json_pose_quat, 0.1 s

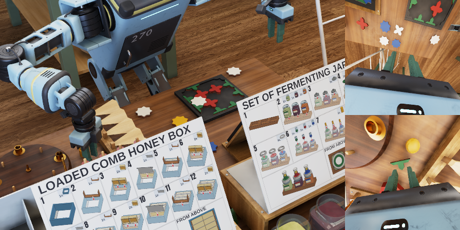R 458 -500 42, -1 -1 -100, -47 88 0, 26. L 563 193 241, 1 1 -100, -99 13 0, 34. Base. Camera 1609 -983 1132, -65 45 -62, 61 79 -6
{"right": {"position": [0.458, -0.500, 0.042], "rotation": [0.004, 0.244, -0.970, 0.002], "gripper": 0.026}, "left": {"position": [0.563, 0.193, 0.241], "rotation": [0.006, -0.658, 0.753, 0.003], "gripper": 0.034}, "base": [0.000, 0.000, 0.000]}

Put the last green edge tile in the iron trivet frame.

{"right": {"position": [0.457, -0.502, 0.033]}, "left": {"position": [0.563, 0.193, 0.240]}}
